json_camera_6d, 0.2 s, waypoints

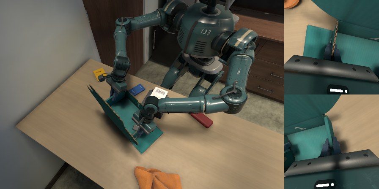R -156 16 792, -29 76 58, -68 -59 43, 11. L -20 198 740, -28 74 61, -68 -61 42, 5. Base. Camera 734, -1 -59 -81
{"right": {"position": [-0.156, 0.016, 0.792], "rotation": [-0.673, 0.267, -0.690, -0.679, -0.594, 0.432], "gripper": 0.011}, "left": {"position": [-0.020, 0.198, 0.740], "rotation": [-0.678, 0.296, -0.673, -0.678, -0.605, 0.417], "gripper": 0.005}, "base": [0.000, 0.000, 0.000]}

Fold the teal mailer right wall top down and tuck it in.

{"right": {"position": [-0.147, 0.004, 0.764], "rotation": [-0.673, 0.258, -0.693, -0.678, -0.589, 0.439], "gripper": 0.009}, "left": {"position": [-0.017, 0.210, 0.758], "rotation": [-0.682, 0.286, -0.673, -0.678, -0.593, 0.434], "gripper": 0.000}, "base": [0.000, 0.000, 0.000]}
